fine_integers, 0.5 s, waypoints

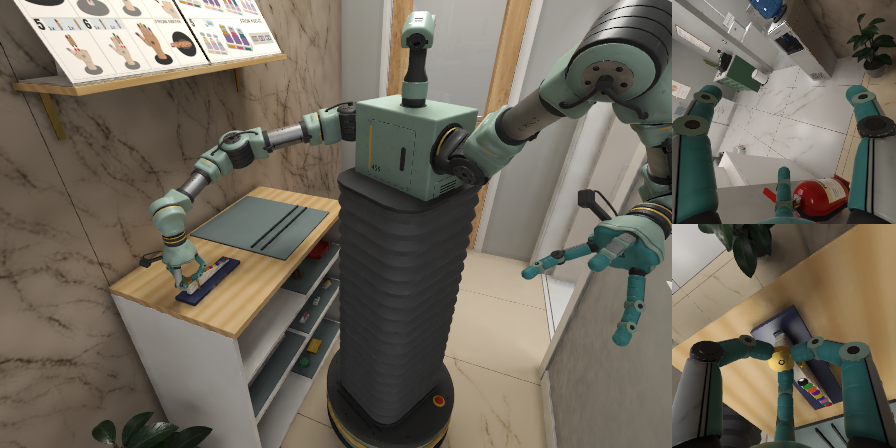R 614 -311 57, 0 0 -100, -53 -85 0, 20, tips 0 -21 132, 14 8 131, -14 10 131. L 250 523 392, 90 -13 -41, -26 -92 -30, 142, tips 0 82 147, 71 -41 147, -71 -41 147. Base. Camera 761 601 732, -53 -68 -51, -78 63 -1
61381,-31083,5689,30174,-8693,23,2003,0,-2067,13167,1410,795,13124,-1377,1029,13128,24962,52343,39189,-24834,5957,-16413,14210,0,8201,14656,7110,-4104,14652,-7109,-4105,14653,0,0,0

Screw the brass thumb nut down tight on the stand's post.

61230,-31002,7194,30140,-8750,18,2497,0,-2514,13111,1835,1058,13121,-1812,1249,13109,24981,52344,39189,-24837,5956,-16414,14210,0,8202,14656,7111,-4105,14652,-7110,-4105,14652,-7,-4,-4
